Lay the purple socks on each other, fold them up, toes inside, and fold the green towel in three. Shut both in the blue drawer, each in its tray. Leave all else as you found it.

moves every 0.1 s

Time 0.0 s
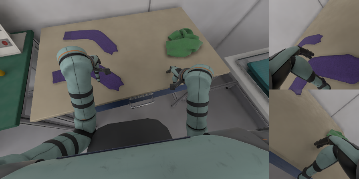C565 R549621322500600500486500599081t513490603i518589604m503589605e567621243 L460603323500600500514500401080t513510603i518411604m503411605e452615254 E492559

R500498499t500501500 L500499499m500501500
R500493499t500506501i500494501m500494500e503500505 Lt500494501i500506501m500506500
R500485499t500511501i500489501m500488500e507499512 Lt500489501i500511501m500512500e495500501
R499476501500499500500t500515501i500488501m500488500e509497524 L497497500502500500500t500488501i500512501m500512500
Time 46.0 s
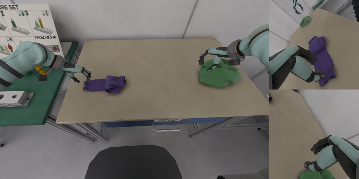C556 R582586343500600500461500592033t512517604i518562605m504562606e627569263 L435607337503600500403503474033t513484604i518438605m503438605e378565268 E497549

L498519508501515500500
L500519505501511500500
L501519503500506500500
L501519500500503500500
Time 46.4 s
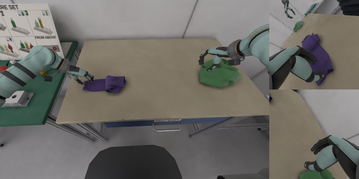C556 R582586342500600500461500592033t512517604i518562605m504562606e627569263 L435616340504600500401504489033t513484604i518438605m503438605e383571272 E497549

L501516499
L501512499
L501506499
L500501499
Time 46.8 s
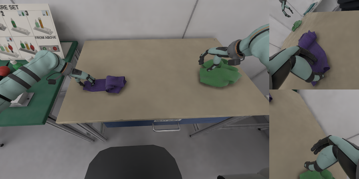C556 R582586343500600500461500592033t512517604i518562605m504562606e626569263 L435620340504600500401504489033t513484604i518438605m503438605e384574272 E497549

L500501499
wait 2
Lt500495500i500504500m500504500
hold
Li500504500m500504500
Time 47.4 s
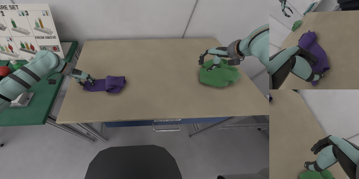C556 R582586343500600500461500592033t512517604i518562605m504562606e626569263 L435620340503600500401503489027t513481604i518441605m503441605e384574273 E497549

Lt500496500i500504500m500504500
Lt500496500i500504500m500504500
Li500504500m500504500
Lt500496500i500504500m500504500
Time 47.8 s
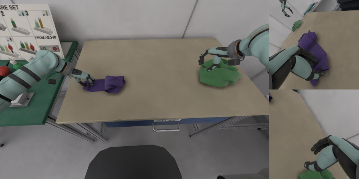C556 R582586343500600500461500592033t512517604i518562605m504562606e626569263 L435620340504600500401504489020t513478604i518445605m503445605e384574273 E497549

Lt500496500i500504500m500504500
Lt500496500i500504500m500504500
Lt500496500i500504500m500504500
Lt500496500i500504500m500504500
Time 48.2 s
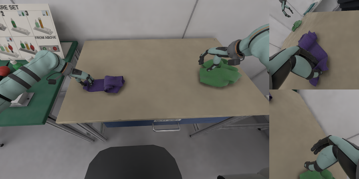C556 R582586343500600500461500592033t512517604i518562605m504562606e626569263 L435620340504600500401504489012t513474604i518450605m503449605e384574273 E497549

Lt500496500i500505500m500504500
Lt500495500i500505500m500504500
Lt500495500i500505500m500504500
L501498499500500501500t500495500i500505500m500505500
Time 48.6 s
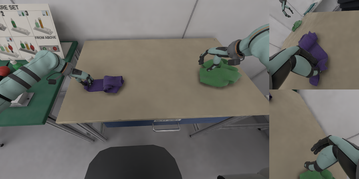C556 R582586343500600500461500592033t512517604i518562605m504562606e626569263 L435620340504600500401504489003t512470605i518455606m503454605e384574273 E497549

L504491499500500502500t500495500i500505499m500505500
L511480500500499504500t500494500i500506499m500505500
L519469500499499507500t500493500i500506499m500505500
L525464500499500510500t501496499i499504499
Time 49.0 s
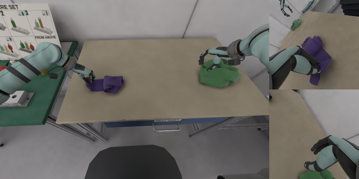C556 R582586342500600500461500592033t512517604i518562605m504562606e627569263 L442611340495600499401495488000t512470606i519457606m503457607e385569276 E497549

L529464501499500512500t501485495i498509497m501506497
L533469501498500513500t503474490i497514494m501510495
L537478501498500515500t504467486i497519491m501511494
L539488501498500517500
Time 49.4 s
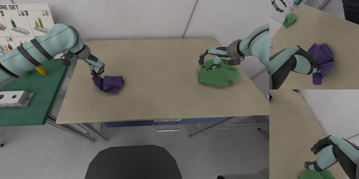C556 R582586343500600500461500592033t512517604i518562605m504562606e627569263 L456600341473596497404473489000t512468606i520459605m504459606e393558288 E497549

L540498501498500518500
L540507501499500517500
L539514501499500515500
L535517501499500512500
